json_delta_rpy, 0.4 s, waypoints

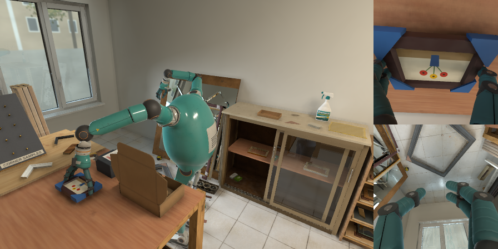R 383 -307 127, 35 -7 -93, 24 97 2, 35, tips 0 -27 146, 12 26 147, -12 26 147. L 126 807 27, 3 28 -96, -99 12 1, 126, tips 0 79 143, 12 -85 139, -12 -84 141. Base. Camera -608 1313 637, 38 -84 -38, -91 -42 2

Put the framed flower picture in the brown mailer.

{"right": {"position": {"x": -0.3, "y": -0.5, "z": 0.4}, "thumb": {"thumb_x": 0.0, "thumb_y": -0.1, "thumb_z": 0.0}, "index": {"index_x": 0.0, "index_y": 0.1, "index_z": -0.1}, "middle": {"middle_x": 0.0, "middle_y": 0.1, "middle_z": -0.1}}, "left": {"position": {"x": 62.3, "y": -45.4, "z": 52.2}, "rotation": {"roll": -2.4, "pitch": 1.2, "yaw": -15.5}, "thumb": {"thumb_x": 0.0, "thumb_y": -20.7, "thumb_z": 6.6}, "index": {"index_x": 0.0, "index_y": 13.1, "index_z": 5.7}, "middle": {"middle_x": 0.0, "middle_y": 22.0, "middle_z": 8.0}}, "base": {"forward": -0.1, "left": 0.0, "turn_left": 0.0}}
